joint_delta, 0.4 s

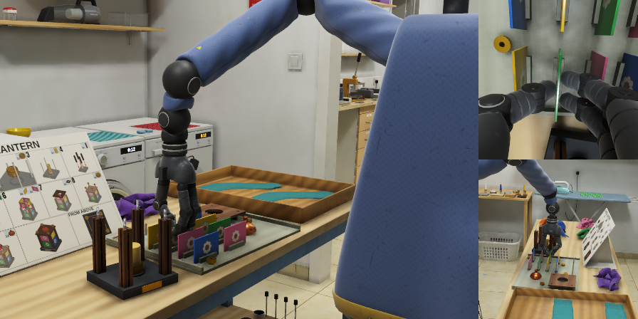R joints 119 20 -128 111 -56 16 -2, 702 -57 71, 0 -1 -100, -100 1 0, 4, tips 0 -14 177, 15 12 179, -15 13 179. Torso joints 625. Camera -242 975 506, 58 -79 -19, -80 -59 2

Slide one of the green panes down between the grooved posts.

R511503506502493511500496t500511496i500490497m500490496
